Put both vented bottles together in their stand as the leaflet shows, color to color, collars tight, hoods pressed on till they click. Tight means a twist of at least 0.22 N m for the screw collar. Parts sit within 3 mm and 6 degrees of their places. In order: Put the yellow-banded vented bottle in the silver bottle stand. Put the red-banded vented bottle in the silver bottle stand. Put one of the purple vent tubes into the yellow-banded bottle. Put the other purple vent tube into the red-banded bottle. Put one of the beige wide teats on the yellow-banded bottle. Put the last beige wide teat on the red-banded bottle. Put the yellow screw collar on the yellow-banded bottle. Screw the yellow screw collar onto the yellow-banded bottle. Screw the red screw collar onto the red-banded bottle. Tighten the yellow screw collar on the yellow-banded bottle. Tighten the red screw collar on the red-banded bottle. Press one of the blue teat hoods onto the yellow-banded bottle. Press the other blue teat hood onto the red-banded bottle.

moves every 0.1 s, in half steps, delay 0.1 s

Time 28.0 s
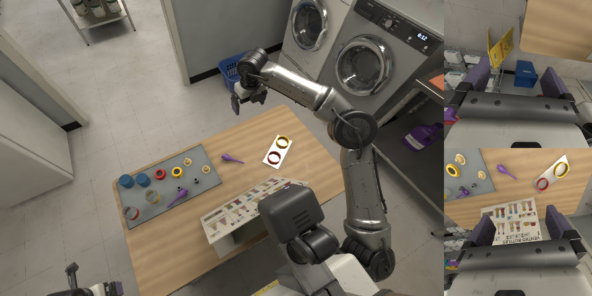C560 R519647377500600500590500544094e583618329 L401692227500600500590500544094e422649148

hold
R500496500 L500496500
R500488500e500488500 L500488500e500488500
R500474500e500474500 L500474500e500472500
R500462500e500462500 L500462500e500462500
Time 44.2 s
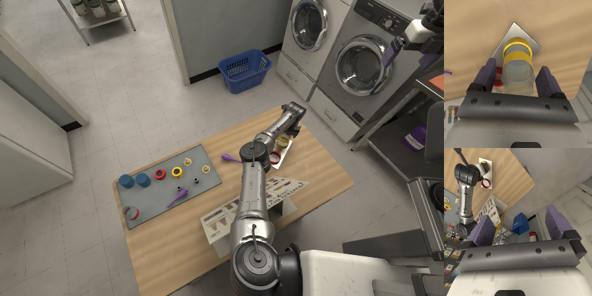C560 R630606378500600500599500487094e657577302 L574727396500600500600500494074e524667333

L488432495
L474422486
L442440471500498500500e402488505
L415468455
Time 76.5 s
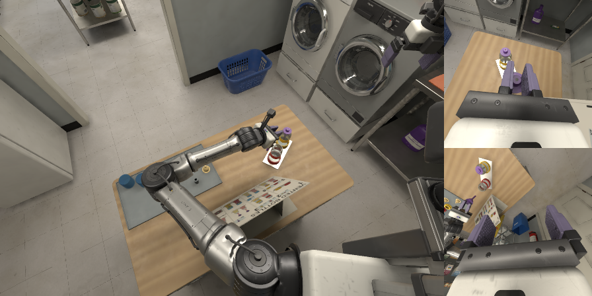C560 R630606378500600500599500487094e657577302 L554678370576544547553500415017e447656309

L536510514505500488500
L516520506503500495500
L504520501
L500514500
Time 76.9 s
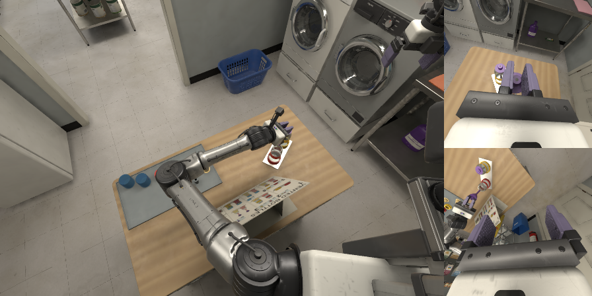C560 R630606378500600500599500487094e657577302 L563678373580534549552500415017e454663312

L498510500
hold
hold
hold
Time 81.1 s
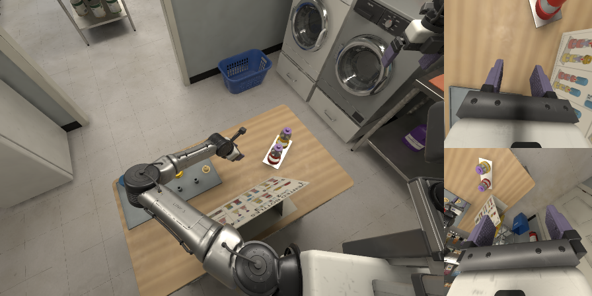C560 R630607378500600500599500487094e657577302 L506716364540589522547500412051e436642300

L400524485482502535500
L397526484482502535500
L395526484482502535500
L400528485483502533500
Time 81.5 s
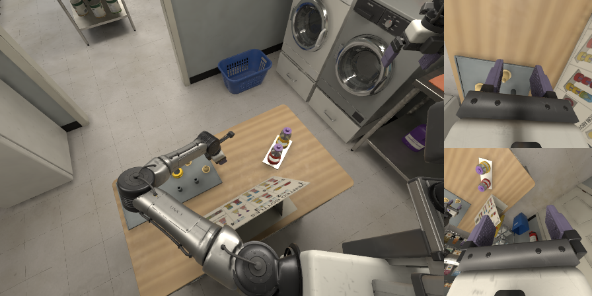C560 R630606378500600500599500487094e657577302 L485721360517598509546500411051e434641296

L410532487486502528500e500498500
L434536489489502521500
L464534494493502514500
L485530497498502509500
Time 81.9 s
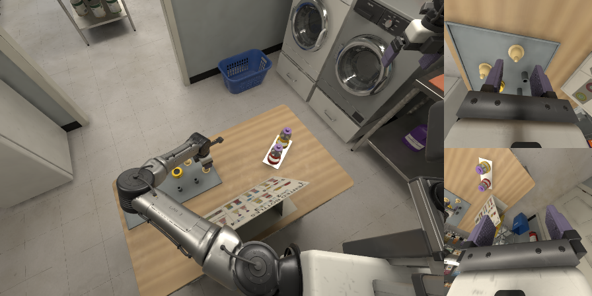C560 R630606378500600500599500487094e657577302 L470728358502600500545499410051e434641297

L496522499
L498516500
L500510500
hold
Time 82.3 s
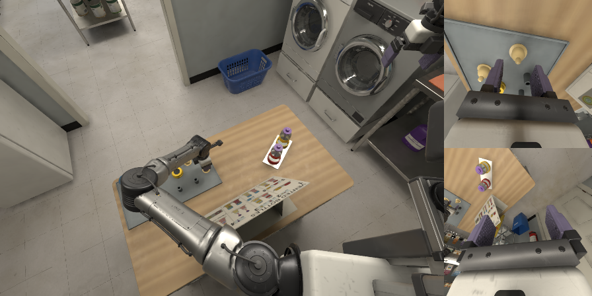C560 R630606378500600500599500487094e657577302 L470732358500600500544500410051e435642298

L500502500
hold
hold
hold
L502520501
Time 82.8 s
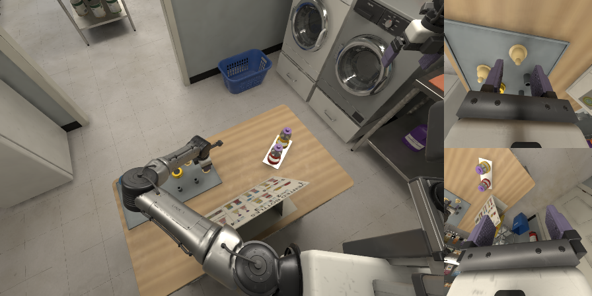C560 R630606378500600500599500487094e657577302 L470732358500600501544500410051e435643298

L502540501498498500500
L502554500
L500552500500500500500
L500544500
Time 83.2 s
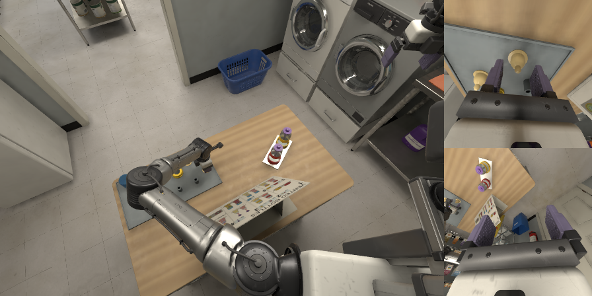C560 R630606378500600500599500487094e657577302 L470741358500600500545500411051e438647301

L500532500
L500516500
hold
hold
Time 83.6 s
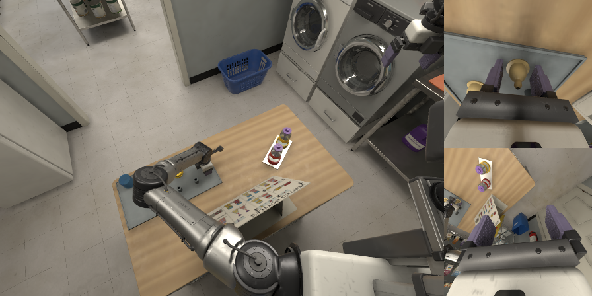C560 R630606378500600500599500487094e657577302 L470746358500600500545500410051e439649302

L500500500500500500460
L500500500500500500460
L500500500500500500460
L500500500500500500460
L500500500500500500460
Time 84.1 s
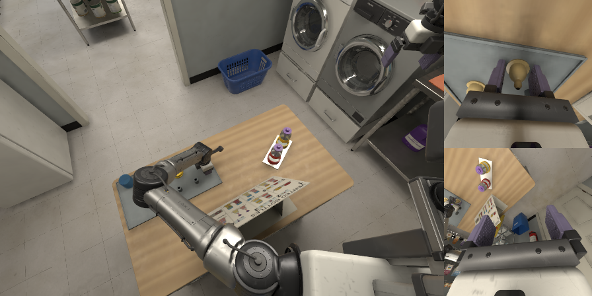C560 R630606378500600500599500487094e657577302 L470746358500600500545500410041e439649302

hold
hold
hold
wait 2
L500476500e493482498
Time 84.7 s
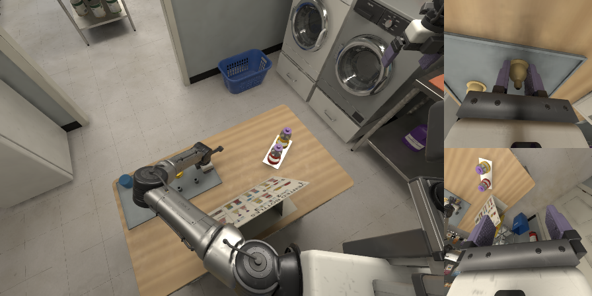C560 R630606378500600500599500487094e657577302 L470746358500600500545500410029e439649302

L505452503
L528436512
L556434519
L583444529
